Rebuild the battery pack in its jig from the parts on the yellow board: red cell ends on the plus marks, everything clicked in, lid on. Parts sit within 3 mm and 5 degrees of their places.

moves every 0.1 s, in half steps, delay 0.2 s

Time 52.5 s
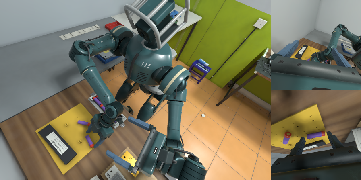C552 R472674301457584467560500420072e453603375 L501603287413517547547498588110e568659292

hold
hold
R500500500500500500480
hold
hold
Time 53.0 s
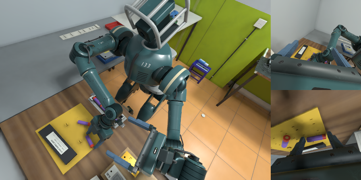C552 R472677301457584467560500420072e453604375 L501603287413517547547498588110e568659292

hold
hold
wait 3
R500486500
R500470500501500498500
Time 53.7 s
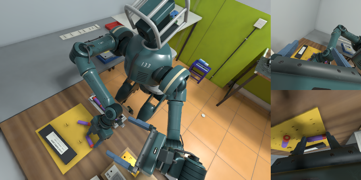C552 R472677301457584467560500420064e453604375 L501603287413517547547498588110e568659292

R501448503499502497500
R503436507496512495500
R512450518481540482500
R523472530466568472500
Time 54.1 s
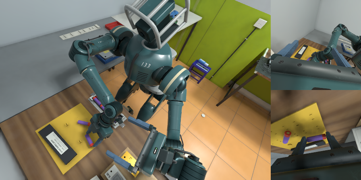C552 R472671301457584467559499420064e452601376 L501603286413517547547498588110e568659292

R527490538458582466500
R527496538457584463500
R524500539458586462500e486498510
R526500540458586462500
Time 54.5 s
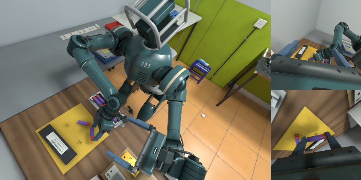C552 R476663307459585467520473406064e450598379 L501603287413517547547498588110e568659292

R526500540460586463500
R527502538460586463500
R527500538460586463500
R527500538461588461500
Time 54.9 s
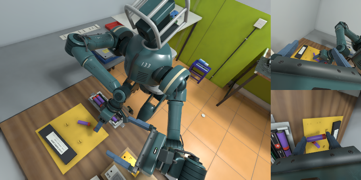C552 R482663315461586466454450427064e447598381 L501603287413517547547498588110e568659292

R526500540462588460500
R527500538461588461500
R527502538463586462500
R527502538464586461500
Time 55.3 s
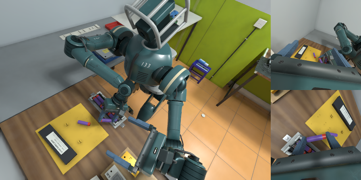C552 R488663323464586466411457486064e445601381 L501603287413517547547498588110e568659292

R528506541466584462500
R528508541471576465500
R525512534481548478500
R517516524494520491500
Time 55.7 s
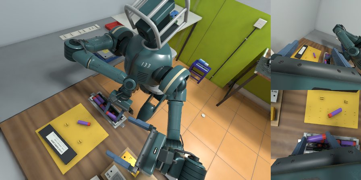C552 R494664331466587464415487551064e444606380 L501603287413517547547498588110e568659292

R508512513
R502504504500500500500
hold
hold
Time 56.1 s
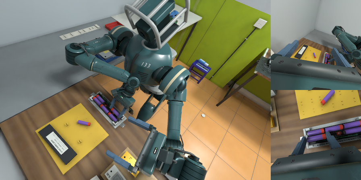C552 R498666337466587465427500569064e445609379 L501603287413517547547498588110e568659292

R498510499
R498520499
R498524499
R500524500
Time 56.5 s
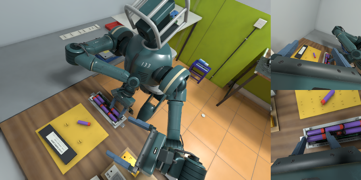C552 R497667337467587465427500569064e445609379 L501603287413517547547498588110e568659292

R500522500
R500518500
R502516501
R501518503
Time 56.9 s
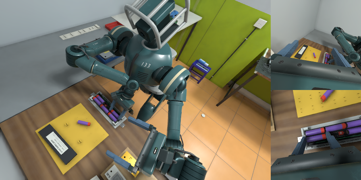C552 R497672337467587465427500569064e445612378 L501603287413517547547498588110e568659292

R501522503501500498500
R501524503
R501524503
hold
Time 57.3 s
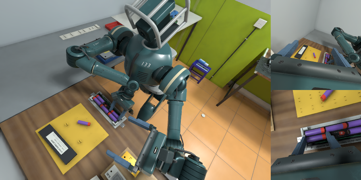C552 R497673337466586463427501569064e445612378 L502603287413517547547499588110e568659292

hold
R502514501502500497500
R500504500501500498510
R500502500501500498507
hold
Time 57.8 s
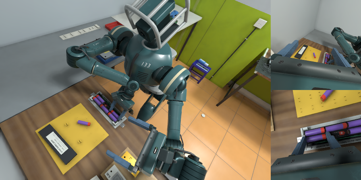C552 R497673337465586463428500569064e445612378 L501603287413517547547498588110e568659292

hold
R503496499
R503484499
R498470499501496503500
